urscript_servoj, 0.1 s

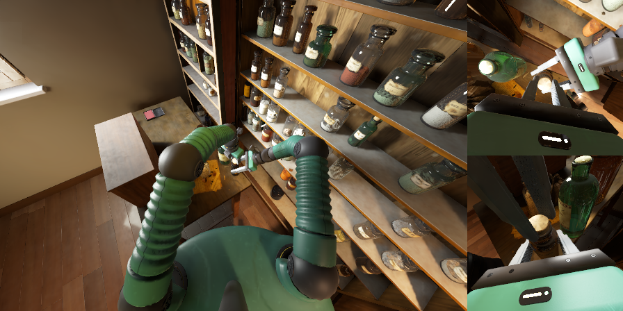R joints 16 67 10 87 63 52 35, 558 -61 51, 13 80 -59, 99 -15 0, 56. L joints -25 49 2 80 5 41 -28, 558 -73 126, 12 -15 -98, -78 -63 0, 31. Torso joints 655. Base. Camera 101 -8 848, 56 -6 -83, -11 -99 0
servoj([0.2764, 1.1671, 0.1713, 1.5123, 1.1005, 0.9088, 0.6153]) # right
rq_move(125) # right
servoj([-0.4371, 0.8544, 0.0331, 1.3970, 0.0870, 0.7156, -0.4942]) # left
rq_move(183) # left
set_torso([0.655])
set_base([0.000, 0.000, 0.0000])

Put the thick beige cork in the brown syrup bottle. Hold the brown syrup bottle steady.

servoj([0.2760, 1.1677, 0.1708, 1.5080, 1.0980, 0.9170, 0.6218]) # right
rq_move(137) # right
servoj([-0.4382, 0.8814, 0.0321, 1.3830, 0.0855, 0.7069, -0.4944]) # left
rq_move(210) # left
set_torso([0.654])
set_base([0.000, 0.000, 0.0001])
